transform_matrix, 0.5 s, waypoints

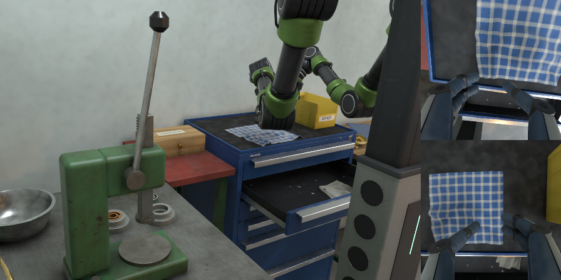R 623 -257 1092, 30 0 -95, 12 -99 4, 36, tips 0 -27 146, 12 26 147, -12 26 146. L 544 -100 1049, 5 0 -100, 6 -100 1, 41, tips 0 29 146, 12 -28 147, -12 -28 147. Base. Camera -626 908 1489, 80 -51 -33, -52 -85 6
right matrix: 0.946 0.115 0.303 0.623 0.122 -0.993 -0.003 -0.257 0.300 0.040 -0.953 1.092; gripper: 0.036; thumb: 0.000 -0.027 0.146; index: 0.012 0.026 0.147; middle: -0.012 0.026 0.146
left matrix: 0.997 0.064 0.049 0.544 0.064 -0.998 -0.005 -0.100 0.048 0.008 -0.999 1.049; gripper: 0.041; thumb: 0.000 0.029 0.146; index: 0.012 -0.028 0.147; middle: -0.012 -0.028 0.147
base: 0.000 0.000 0.000

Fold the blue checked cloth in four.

right matrix: 0.971 0.003 0.240 0.668 0.002 -1.000 0.003 -0.245 0.241 -0.003 -0.971 1.102; thumb: 0.000 -0.028 0.146; index: 0.012 0.027 0.147; middle: -0.012 0.026 0.147
left matrix: 0.997 0.037 0.072 0.543 0.037 -0.999 0.000 -0.098 0.072 0.003 -0.997 1.069; thumb: 0.000 0.029 0.145; middle: -0.012 -0.029 0.146
